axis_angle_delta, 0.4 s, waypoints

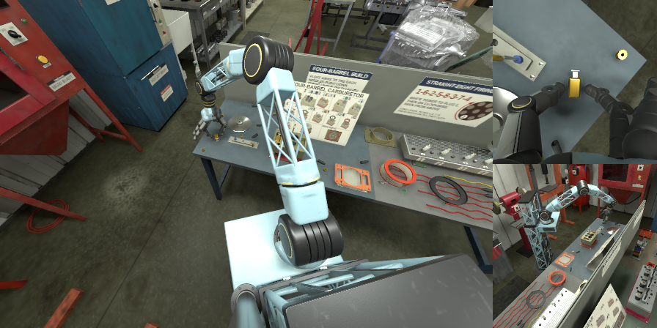R 751 217 863, -28 0 -96, -8 100 3, 35, tips 0 -30 176, 30 125 157, 0 28 178, -30 125 157. Base. Camera 9 188 1613, 54 -12 -83, -22 -98 0

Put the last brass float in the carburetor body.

position: 0.0 0.0 -1.0; rotation: 0.09 -1.00 -0.02 0.5; gripper: 3.5; thumb: 0.0 0.0 0.0; index: 0.0 -0.1 0.1; middle: 0.0 0.0 0.0; ring: 0.0 -0.1 0.1
base: 0.0 0.0 0.0
